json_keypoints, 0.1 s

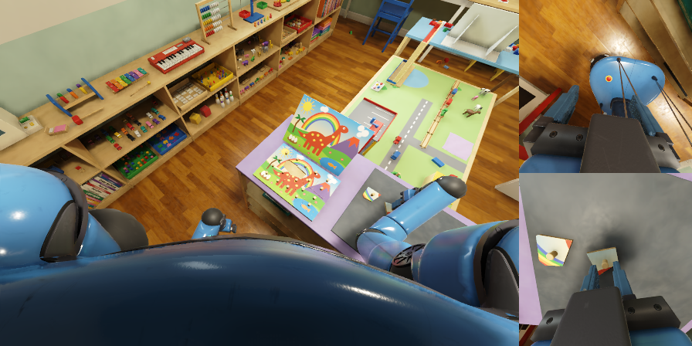R 373 -581 838, 0 0 -100, -24 -97 0, 28. L 216 190 726, 0 0 -100, 0 -100 0, 94. Base. Camera 93 7 1580, 46 5 -89, 11 -99 0
{"right": {"points": [373.2, -580.5, 957.9, 379.1, -557.1, 837.8, 367.7, -604.2, 837.9]}, "left": {"points": [215.7, 189.8, 846.5, 215.7, 132.9, 726.5, 215.7, 246.9, 726.5]}, "base": [0.0, 0.0, 0.000]}

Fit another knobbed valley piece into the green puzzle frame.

{"right": {"points": [373.3, -580.0, 945.1, 379.2, -556.7, 825.0, 367.7, -603.7, 825.1]}, "left": {"points": [215.7, 190.0, 846.4, 215.8, 133.0, 726.4, 215.7, 247.0, 726.5]}}
